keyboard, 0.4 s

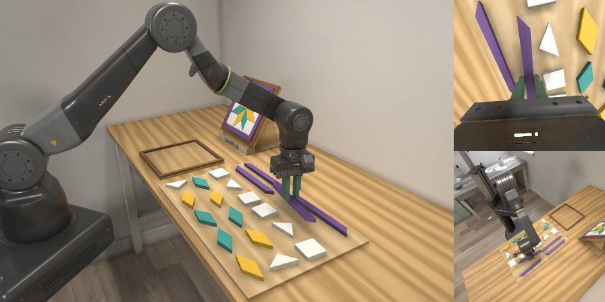R 160 513 848, 0 100 0, -94 0 -33, 18. Base. Camera 584, -1 40 92, 100 4 0

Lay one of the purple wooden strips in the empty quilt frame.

> a74 r8 w77 e18 x18
